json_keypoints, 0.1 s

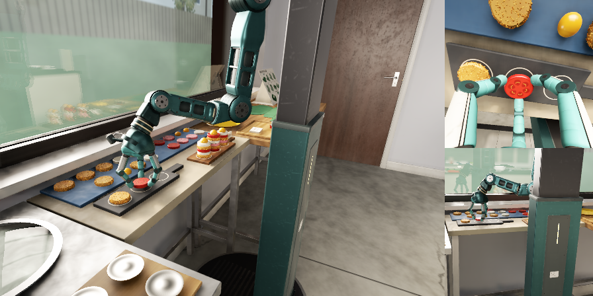R 261 306 37, 0 -1 -100, -29 -96 1, 47, tips 0 -33 152, 28 16 152, -27 15 152. Base. Camera -292 851 426, 43 -83 -35, -88 -47 4
{"arm": {"points": [261.3, 307.2, 156.9, 271.1, 338.6, 36.7, 251.6, 274.4, 37.0], "thumb": [0.0, -32.5, 151.6], "index": [27.9, 16.1, 152.2], "middle": [-26.7, 15.4, 151.6]}, "base": [0.0, 0.0, 0.000]}

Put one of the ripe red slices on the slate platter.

{"arm": {"points": [261.9, 305.3, 147.8, 269.5, 330.3, 27.8, 254.3, 280.3, 27.8], "thumb": [0.0, -27.7, 150.3], "index": [20.9, 11.7, 150.1], "middle": [-21.0, 12.2, 149.8]}}
